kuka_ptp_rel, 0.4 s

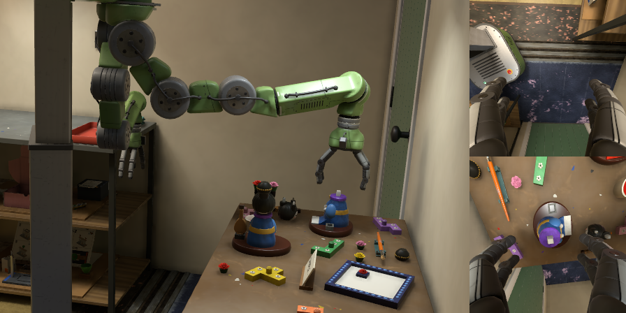R joints 11 37 46 19 135 129 -26, 656 -298 941, -1 1 -100, -85 53 1, 101, tips 18 -59 147, 18 58 147, -18 59 147, -18 -58 147. L joints 72 -29 34 103 51 -136 -136, 174 461 774, 0 0 -100, 42 91 0, 126, tips 18 74 147, 18 -74 147, -18 -74 147, -18 74 147. Torso joints 698. Base. Camera -90 -1779 1385, 27 93 -23, 96 -27 6

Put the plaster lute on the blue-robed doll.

R: PTP_REL {A1 -3.06, A2 -5.37, A3 5.38, A4 5.41, A5 -5.91, A6 8.06, A7 19.30}
R: GRIP(73.8)
R: SET_thumb({thumb_x 0.0, thumb_y 8.8, thumb_z 0.1})
R: SET_index({index_x 0.0, index_y -13.5, index_z -0.1})
R: SET_middle({middle_x 0.0, middle_y -13.1, middle_z -0.1})
R: SET_ring({ring_x 0.0, ring_y 13.7, ring_z -0.1})
L: PTP_REL {A1 0.08, A2 0.01, A3 0.01, A4 -0.01, A5 0.04, A6 -0.02, A7 -0.06}
